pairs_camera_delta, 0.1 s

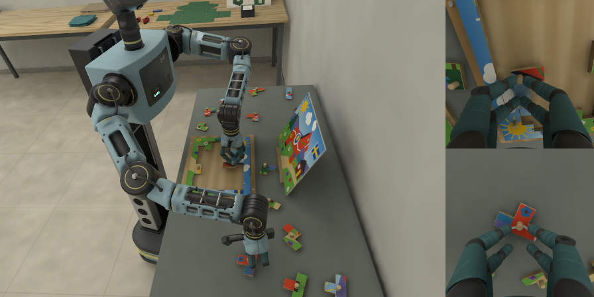R 96 319 868, 8 74 66, -16 -65 74, 24, tips 18 -20 131, 19 20 131, -19 19 131, -19 -20 131. L 44 39 1174, 8 74 66, -97 -9 22, 6, tips 19 11 130, 19 -11 131, -19 -5 128, -19 7 129. Base. Camera 855, -8 -74 -67

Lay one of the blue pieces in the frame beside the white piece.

R: position x=+1 y=+4 z=+5 grip=+1 thumb thumb_x=+0 thumb_y=+0 thumb_z=+0 index index_x=+0 index_y=+1 index_z=+0 middle middle_x=+0 middle_y=+0 middle_z=+0 ring ring_x=+0 ring_y=+0 ring_z=+0 | L: position x=+0 y=+4 z=+3 grip=-6 thumb thumb_x=+0 thumb_y=-11 thumb_z=-5 index index_x=+0 index_y=+17 index_z=-8 middle middle_x=+0 middle_y=+10 middle_z=-6 ring ring_x=+0 ring_y=-10 ring_z=-5
